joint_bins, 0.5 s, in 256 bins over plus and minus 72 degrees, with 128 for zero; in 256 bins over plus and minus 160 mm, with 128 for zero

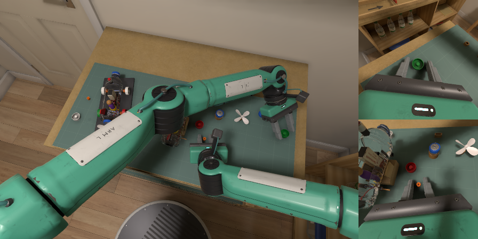R joints 85 7 -121 109 -159 59 -81, 513 118 26, 58 41 -71, 58 -81 0, 26. L joints 68 -1 -81 30 -58 75 84, 693 -100 25, -32 -70 -64, -91 42 0, 46. Torso joints 701. Base. Camera 306 61 700, 29 24 -93, 58 -82 -3

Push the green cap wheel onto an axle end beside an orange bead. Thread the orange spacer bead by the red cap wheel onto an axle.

128 128 128 128 128 128 128 0 128 128 128 128 128 128 128 0 128 128 128 128
